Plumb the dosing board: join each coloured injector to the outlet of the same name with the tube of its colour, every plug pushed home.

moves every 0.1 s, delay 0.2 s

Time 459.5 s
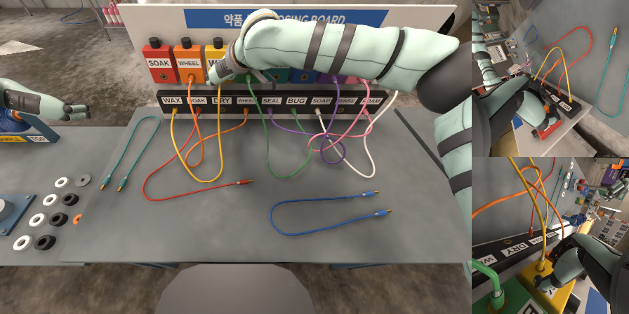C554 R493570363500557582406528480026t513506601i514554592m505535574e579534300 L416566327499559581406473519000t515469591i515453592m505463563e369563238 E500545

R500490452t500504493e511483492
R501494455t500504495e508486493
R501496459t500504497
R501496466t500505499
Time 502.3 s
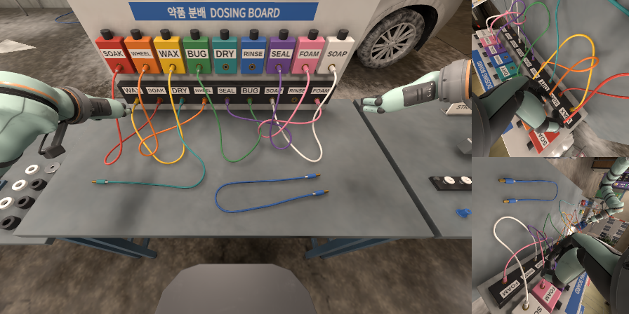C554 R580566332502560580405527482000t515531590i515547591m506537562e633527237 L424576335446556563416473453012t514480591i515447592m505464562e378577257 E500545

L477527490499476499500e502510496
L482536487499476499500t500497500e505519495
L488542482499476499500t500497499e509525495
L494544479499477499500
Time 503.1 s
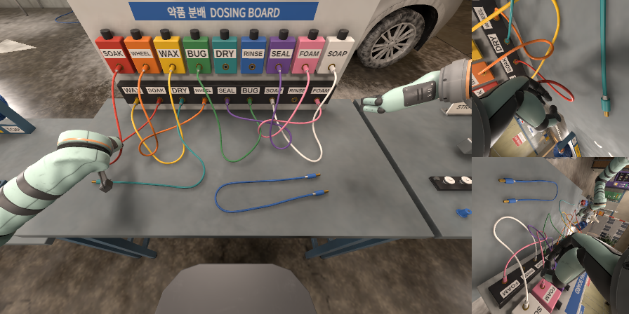C554 R580566331502560580405527482000t515531590i515547591m506537562e632527237 L407605321420559509470474408003t514471591i515447592m505464562e380589250 E500545

L500509482t500499500i500505500m500499500
Lt501494497i501506497m500500499
Lt500503502i500498502m500500501
Lt501497498i501505498m500501500
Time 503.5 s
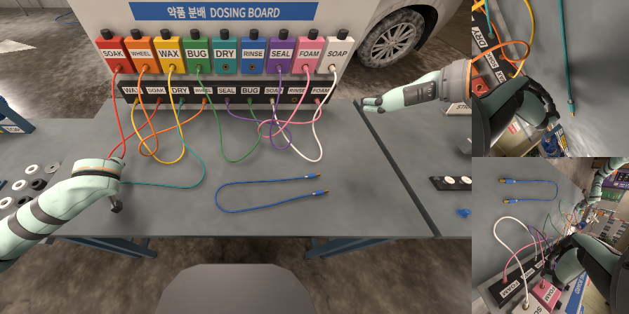C554 R580566332502560580405527482000t515531590i515547591m506537562e633527238 L406614311419559503477474406000t515466588i516454590m505463561e381593243 E500545

Lt499503502i499498502m500500501
hold
hold
hold
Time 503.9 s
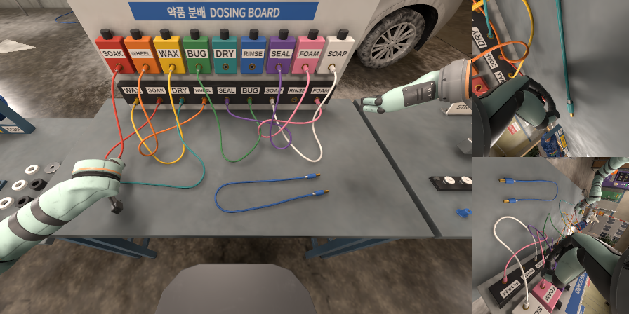C554 R580566332502560580405527482000t515531590i515547591m506537562e632527237 L406614311420559503477473406000t515466589i516455590m505464562e381593242 E500545

hold
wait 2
Lt499515511m499504505
Lm499500509
Lt499513509m499497511
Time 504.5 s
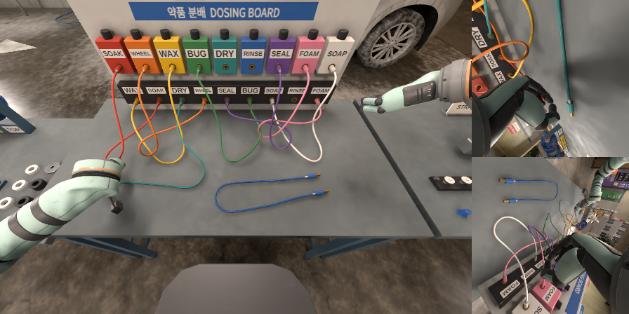C554 R580566332502560580405527482000t515531590i515547591m506537562e632527237 L406614311420559503477473406000t514468590i515453591m505463562e381593243 E500545

Lt499508504m500496511
Lt499505503m500497509
Lt500504502m500498508
Lt500503502m500499507
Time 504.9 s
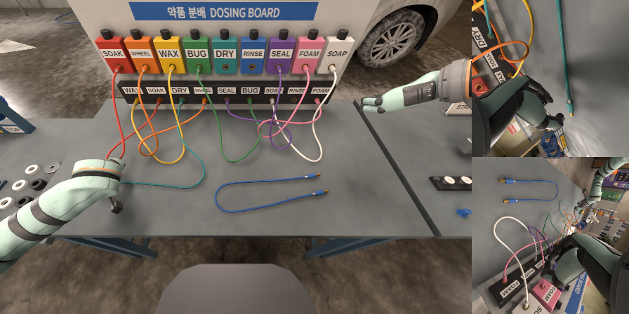C554 R580566332502560580405527482000t515531590i515547591m506537562e632527238 L406614311420559503477473406013t513483602i515452592m504464572e381593243 E500545

Lt500502501m500499507
Lm500499507
Lm499499507
Lm500498507
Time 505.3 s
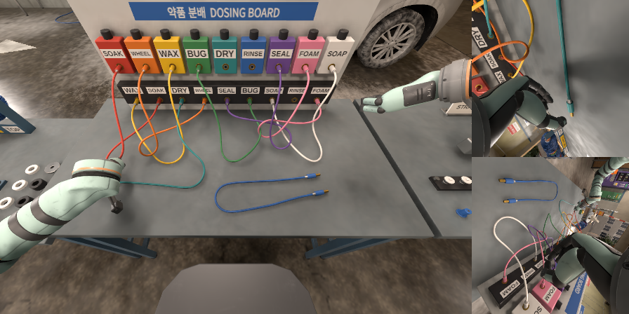C554 R580566332502560580405527482000t515531590i515547591m506537562e632527237 L406614311420559503477473406020t513489605i515452592m505462584e381593243 E500545

Lm500497507
Lm500497507
Lm500496506
L499499500m500496506
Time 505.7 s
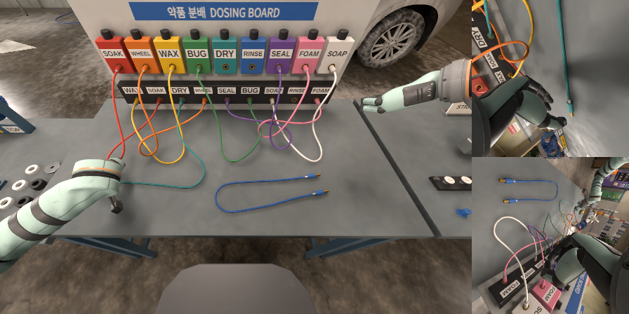C554 R580566332502560580405527482000t515531590i515547591m506537562e632527237 L406614311420559503477473406021t513489605i515452592m504460592e381593243 E500545

L498501503500499500500m500495506
L496505505m500495506
L495508501
L495509496m500498502
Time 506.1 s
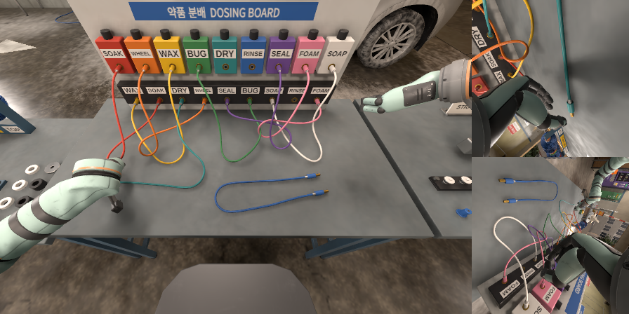C554 R580566332502560580405527482000t515531590i515547591m506537562e632527238 L406615312419559502478473406023t513489605i515452592m504455601e381594243 E500545

L495510494
L495510495
L496509497
L496507499
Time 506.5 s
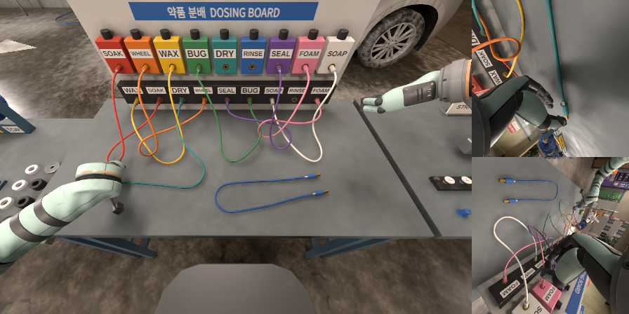C554 R580566332502560580405527482000t515531590i515547591m506537562e632527237 L404619312419559502478473406025t513489605i515452592m504451605e379592241 E500545

L497505499
L498502499
L499500499
L500499499
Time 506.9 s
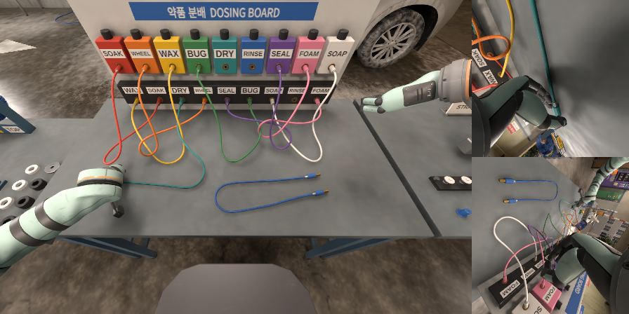C554 R580566332502560580405527482000t515531590i515547591m506537562e632527238 L402623311419559502478473406025t513489605i515452592m504451605e379592239 E500545

hold
hold
L500499499
Lt500486500
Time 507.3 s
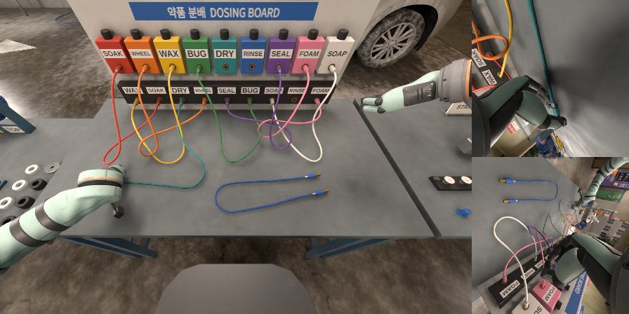C554 R580566332502560580405527482000t515531590i515547591m506537562e632527238 L402623311419559502478473406025t513489605i515452592m504451605e378592239 E500545

Lt501474498
Lt502470494
Lt504471492
Lt505468485
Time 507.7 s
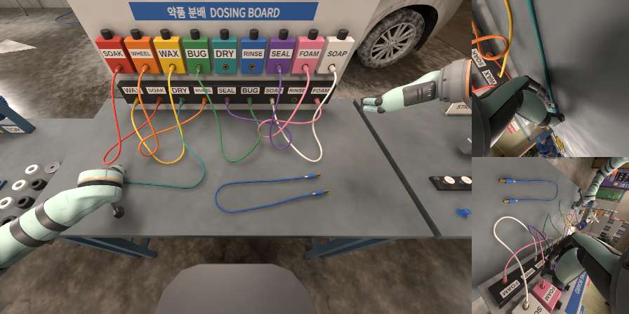C554 R580566332502560580405527482000t515531590i515547591m506537562e632527238 L402623311420559502478473406018t512482605i515452592m504451605e378592239 E500545

Lt505465480m500503498
Lt505467479i501504499m500507497
Lt505470480i501507498m501511495
Lt504471482
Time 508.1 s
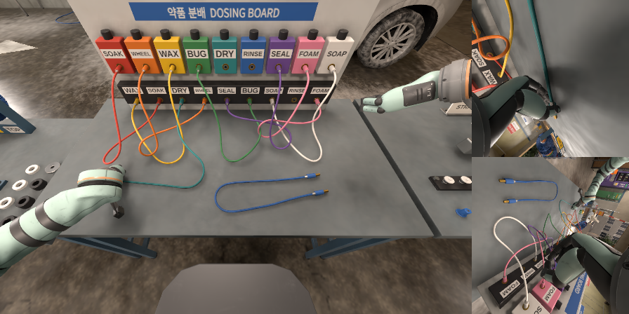C554 R580566332502560580405527482000t515531590i515547591m506537562e632527238 L402623311419559502478473406007t514467604i515448593m503447607e378592239 E500545

hold
hold
L499488502
L499474506
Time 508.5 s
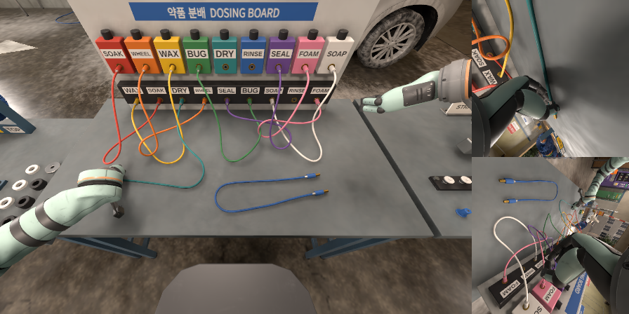C554 R580566332502560580405527482000t515531590i515547591m506537562e632527238 L402623312419559502478473406006t514464603i515446593m503446607e378592239 E500545

L500461512e501493520
L501452517e503491528
L502449520500500500500e505490532
L504451523500502500500
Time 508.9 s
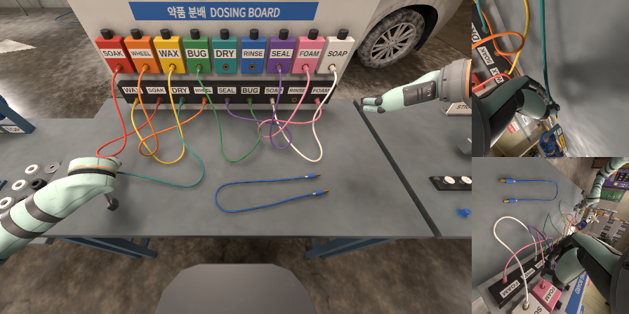C554 R580566332502560580405527482000t515531590i515547591m506537562e633527238 L402616313420559502478473406006t515464603i515446593m503446606e379590243 E500545

L513456524500509500500
L524462523500516500500
L535471520500519500500
L543480518500520500500
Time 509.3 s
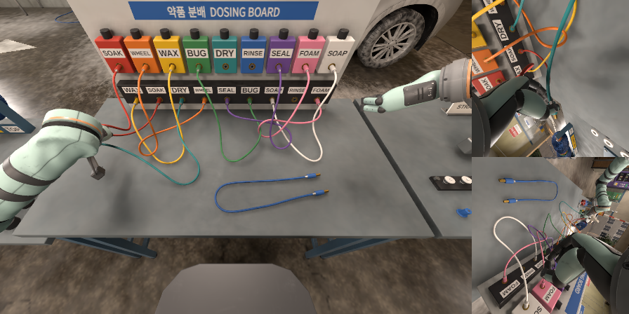C554 R580566331502560580405527482000t515531590i515547591m506537562e632527237 L405593325420560507472473408006t515464603i515446593m503446606e381584257 E500545

L546485517500521500500e521503527
L547488516500521499500e523505526
L548489515500520499500e524503525
L548489515500520499500e525502524
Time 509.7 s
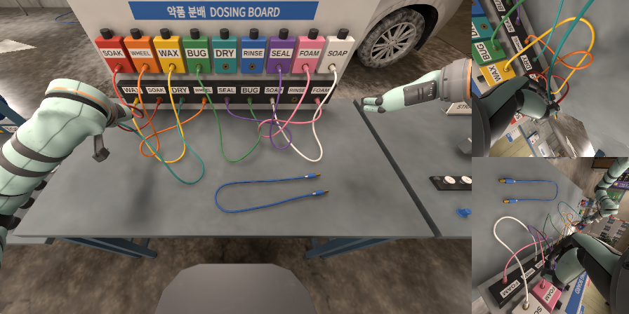C554 R580566331502560580405527482000t515531590i515547591m506537562e632527237 L423583334425559530446472421006t515464603i515446593m503446606e388582270 E500545

L548488515500521499500e526501523
L547489515500521500500
L547488516501521500500
L547488516501521499500
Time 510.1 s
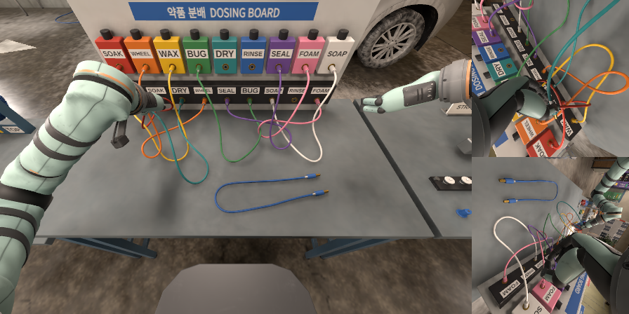C554 R580566331502560580405527482000t515531590i515547591m506537562e632527237 L442579341436560548427472438006t515464603i515446593m503446606e399583281 E500545

L546489516500521499500
L546489516500521499500e530497516
L546489516500521499500e532497516
L545490518500520499500e531495514
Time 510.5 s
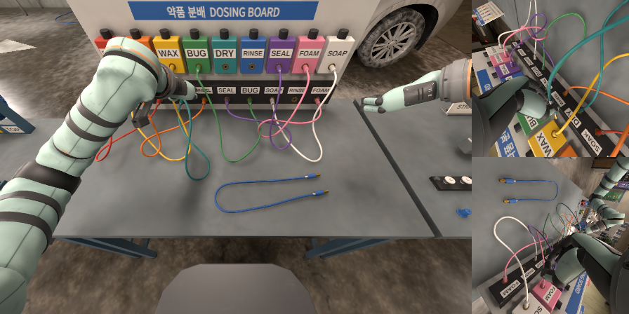C554 R580566331502560580405527482000t515531590i515547591m506537562e632527237 L464575349455560566411472464006t515464603i515446593m503446606e410580289 E500545

L541496524500520499500e530495512
L534501529500520499500e528496509
L518508531501517499500
L503511531501513499500
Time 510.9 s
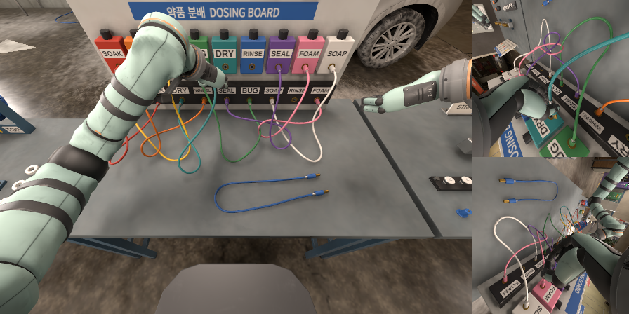C554 R580566331502560580405527482000t515531590i515547591m506537562e632527237 L488571359480560577404472497006t515464603i515446593m503446606e424578296 E500545

L497508525500507499500
L497503517
L498500508501500500500
hold
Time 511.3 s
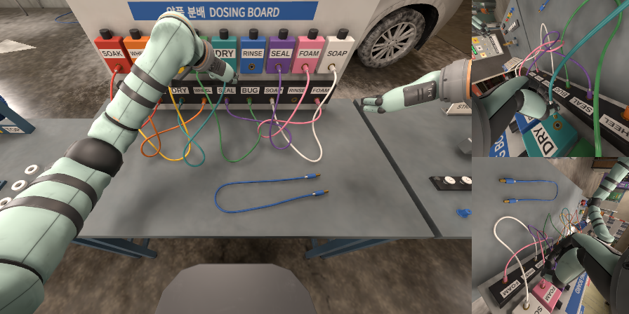C554 R580566331502560580405527482000t515531590i515547591m506537562e632527237 L493574371496561579405473516006t515464603i515446593m503446606e431576298 E500545

L497499499
hold
L498499499
hold
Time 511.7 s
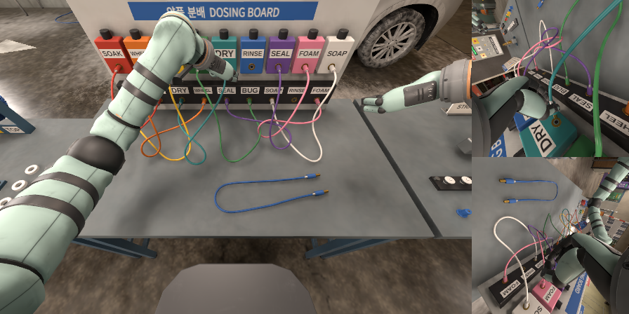C554 R580566331502560580405527482000t515531590i515547591m506537562e632527237 L493575375496560580405472516006t515464603i515446593m503446606e432576298 E500545

hold
hold
hold
L497497502500503499500
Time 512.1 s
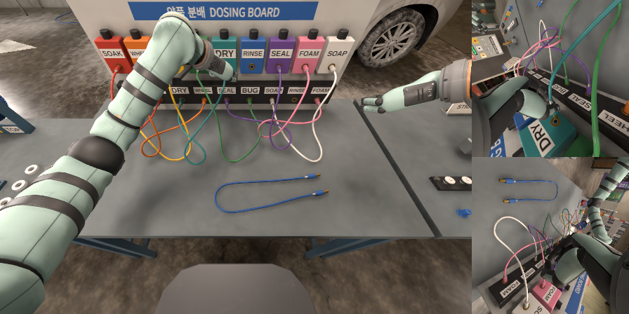C554 R580566331502560580405527482000t515531590i515547591m506537562e632527237 L493575375496560580405473516006t515464603i515446593m503446606e432576298 E500545

L497496505500505499500
L498497505
L499498503
L499498503
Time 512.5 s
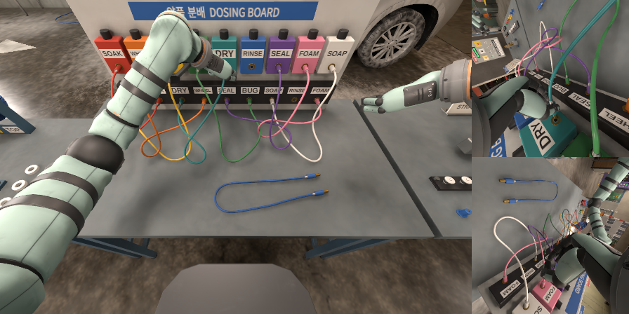C554 R580566331502560580405527482000t515531590i515547591m506537562e632527237 L493575376500560580406473520006t515464603i515446593m503446606e432575299 E500545

L499498503
L499498503
L499499502
L498499501
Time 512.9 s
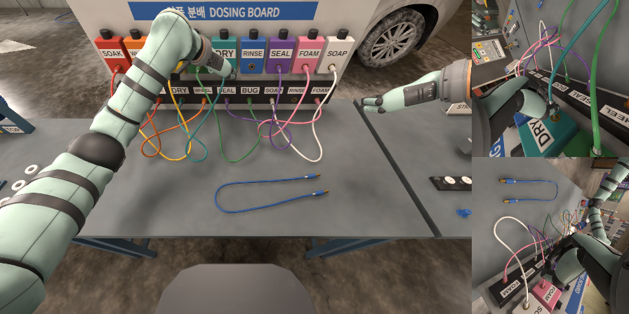C554 R580566331502560580405527482000t515531590i515547591m506537562e632527237 L493575378500560580406473520006t515464603i515446593m503446606e433574299 E500545

hold
hold
L499499500
hold
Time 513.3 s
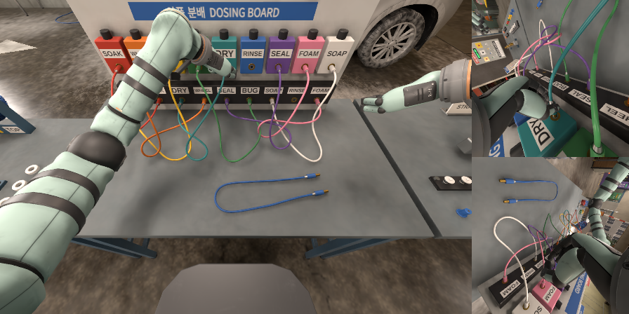C554 R580566331502560580405527482000t515531590i515547591m506537562e632527237 L493575379500560580406473520006t515464603i515446593m503446606e433573300 E500545

L499499502
L499499504
L498499506
L498500506t504472482
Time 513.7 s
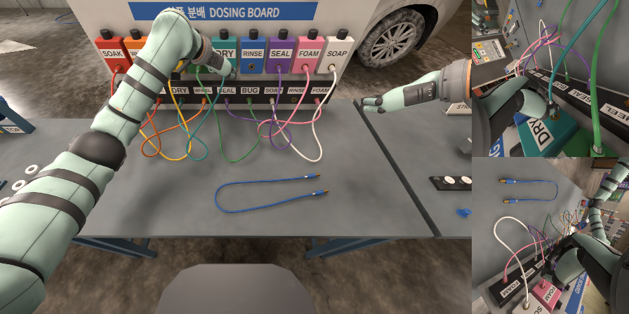C554 R580566331502560580405527482000t515531590i515547591m506537562e632527237 L493575380500560580406473520006t515464603i515446593m503446606e433573300 E500545

L497500506
L496500507t503472482
L496501509t502472482i501505499
L495502510t501472483
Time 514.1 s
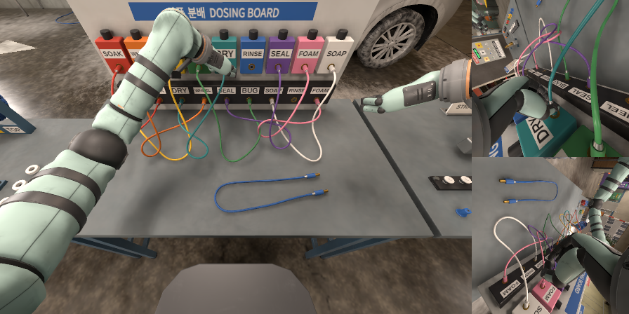C554 R580566332502560580405527482000t515531590i515547591m506537562e632527238 L493575382500560580406473521005t515464603i515446592m503446606e434572301 E500545

L495502511t500473483i500506500
L495502510
L495502509
hold
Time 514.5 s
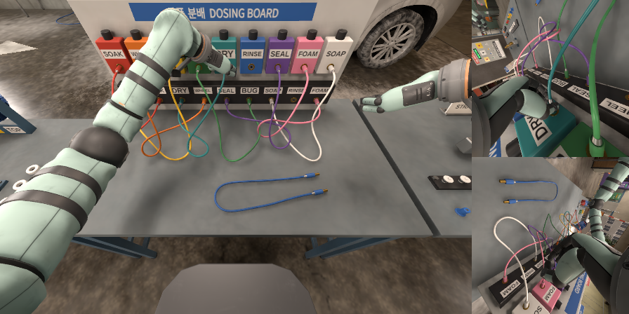C554 R580566332502560580405527482000t515531590i515547591m506537562e632528239 L492575384501560580406473521005t516462602i515444592m503445606e435571302 E500545

hold
L496501505
L496501502
L497500499
